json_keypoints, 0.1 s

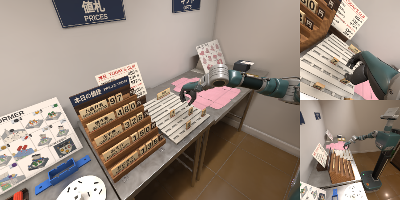R 525 -213 102, 16 0 -99, 99 1 16, 22, tips 15 28 125, 24 65 125, 6 65 125, -10 40 66, -21 39 60. Base. Camera 152 292 519, 68 -49 -54, -63 -77 -9
{"arm": {"points": [506.3, -213.0, 220.3, 504.3, -213.2, 98.5, 545.9, -212.8, 105.1], "thumb": [14.8, 28.2, 124.6], "index": [23.7, 65.3, 125.3], "middle": [6.3, 65.3, 125.0], "ring": [-9.7, 40.0, 65.6], "little": [-21.4, 38.6, 59.7]}, "base": [0.0, 0.0, 0.000]}

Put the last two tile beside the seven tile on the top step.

{"arm": {"points": [483.2, -256.3, 195.0, 478.9, -255.7, 73.2, 520.7, -255.4, 79.0], "thumb": [14.9, 27.9, 124.7], "index": [23.7, 64.8, 125.3], "middle": [5.8, 64.9, 125.0], "ring": [-9.7, 40.1, 65.7], "little": [-21.2, 38.6, 59.7]}}
